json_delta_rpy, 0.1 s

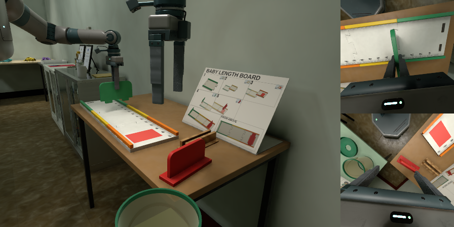R 457 -278 269, 0 0 -100, 76 65 0, 128. L 527 452 148, 0 -1 -100, -13 99 -1, 12. Base. Camera 204 -731 383, 47 83 -31, 87 -49 1

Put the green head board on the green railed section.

{"left": {"position": {"x": -6.2, "y": 22.2, "z": -1.5}, "rotation": {"roll": -0.2, "pitch": 0.1, "yaw": -0.2}, "grip": 0.00}}
